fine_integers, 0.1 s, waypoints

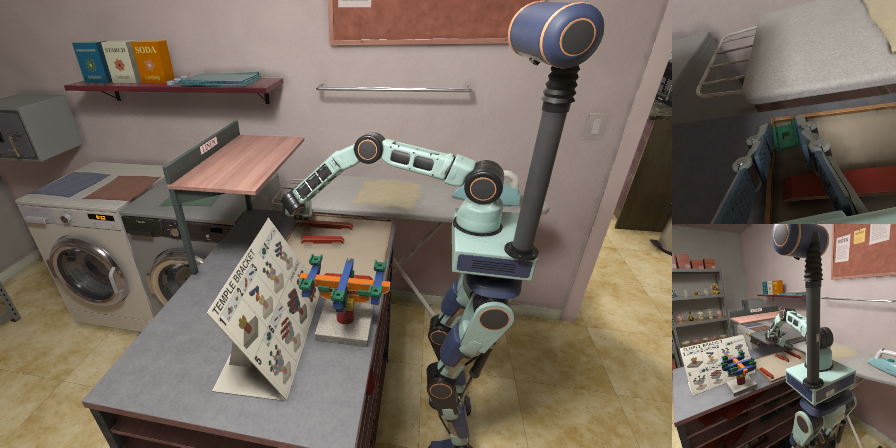R 699 -255 39, 15 -80 -58, -98 -18 0, 31. Base. Camera 182 1160 844, 22 -84 -50, -97 -24 -3
69937,-25510,3938,18172,-15239,9358,3104,0,0,0

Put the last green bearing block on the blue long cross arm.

69912,-25410,5038,18250,-15203,9380,2218,41,-30,10
